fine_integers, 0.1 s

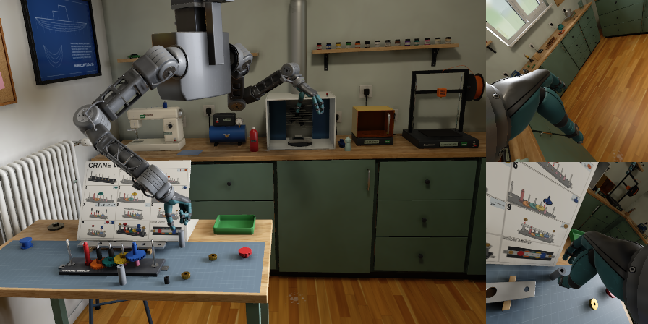R 234 -419 90, -1 0 -100, -1 100 0, 36, tips 15 21 124, 24 73 125, 6 73 125, -10 40 66. L 303 439 354, 0 0 -100, -100 0 0, 96, tips 15 12 123, 21 -106 124, 4 -106 125, -13 -107 122. Base. Camera 1159 -1285 660, -57 77 -28, 81 58 -5
23368,-41924,8977,129,-31362,10,3635,1476,2121,12446,2402,7253,12492,618,7260,12487,-1001,4039,6599,30318,43900,35390,-22210,22218,6,9600,1504,1199,12309,2111,-10566,12424,399,-10620,12530,-1256,-10691,12154,0,0,0

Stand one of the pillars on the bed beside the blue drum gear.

23597,-41348,8580,121,-31405,-12,3625,1487,2168,12447,2399,7258,12489,616,7267,12490,-998,4039,6545,30293,43879,35376,-22214,22225,-9,9600,1504,1198,12309,2111,-10565,12424,399,-10619,12530,-1257,-10691,12154,1,0,0
